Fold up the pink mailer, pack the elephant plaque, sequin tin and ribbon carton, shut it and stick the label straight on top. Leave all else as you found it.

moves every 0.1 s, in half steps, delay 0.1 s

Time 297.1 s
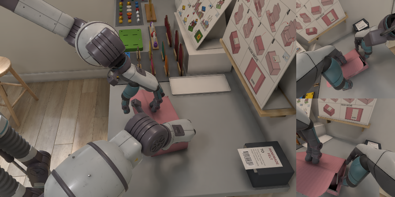C542 R520679391488590541596500527033t522520653i522594654m508554590e416638286 L494660409486599499405486472072t521488653i530396655m505395655e432642501

hold
hold
L511508503498500505500
L519512506498500508500m501501500
L522512506498500508500
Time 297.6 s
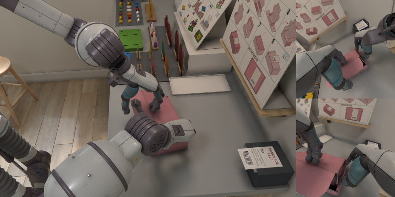C542 R520679391488591541596500527033t521520653i522594654m508554590e416638286 L495660409484599498405485472072t521488653i530396654m506396654e432642501

L519510506498500508500
L511506503497500506500
hold
Lm499500500
hold
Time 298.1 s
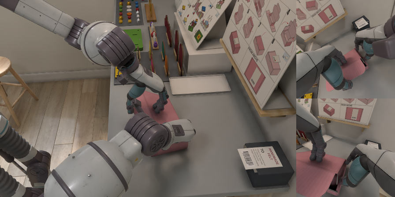C542 R520679391488591541596500527033t521520653i522594654m508554590e416638286 L497661410480598497406480472071t521488653i530396654m507396654e432642500

L504504500
L510508501500500504500
L515510503499500507500
hold
hold
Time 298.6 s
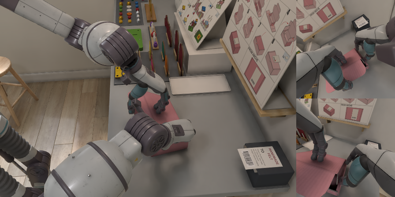C542 R520679391488591541596500527033t521520653i522594654m508554590e416638286 L498662410477597496407477472073t521490653i530396654m506396654e433641499

Lm500499501
hold
L505506502500500500500t501497501
L500508500501500490500
L497510499506500481500t501496500
L496514500507500476500t501498500i500501500
L500518500508500473500t500499500m500501500e490502519
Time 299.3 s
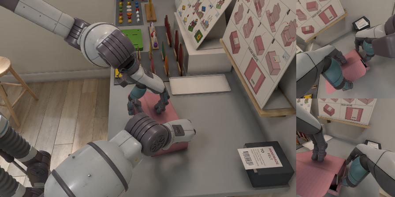C542 R520679391488590541596500527033t521520653i522594654m508554590e416638286 L498663410484599498405484472074t521490654i530396654m506395655e432642501

L503520501508500473500t500498500i500500501e490500519
L505520502507500476500
L510522501507500476500t500495500
L511522503506500478500t501494500
L511516503504500486500t501492500
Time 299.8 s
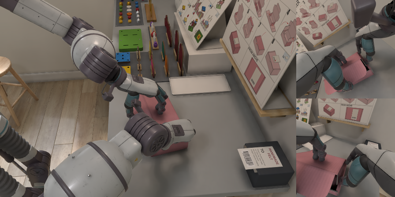C542 R520679391488591541596500527033t521520653i522594654m508554590e416638286 L499667410509599506405511471076t521493653i530396655m506396655e428643505

Lt501491500
L508504502499500498500t501491500
Lt501491500
Lt501491500m500500499
L509510504502500495500t501491500i500500499
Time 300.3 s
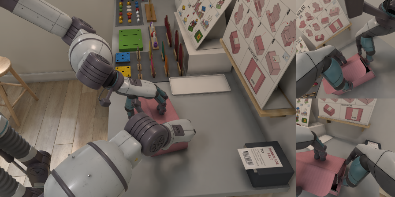C542 R520679391488591541596500527033t521520653i522594654m508554590e416638286 L500668410513599506405515472075t521491653i530396655m505396655e428643505

L514518504504500486500t501491500
L519522506504500486500t501491500
L522522506502500492500t501491500m501500500
L519516506
hold
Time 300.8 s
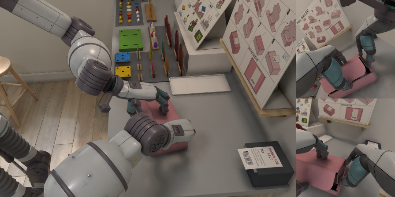C542 R520679391488591541596500527033t521520653i522594654m508554590e416638286 L503671411521597509407523472071t521487653i530395654m506395654e427643506

Lm500500501
L506506503t501494500
Li500501501
L514508504495500507500t501495500
L524510507490500515500t501496500m499501500
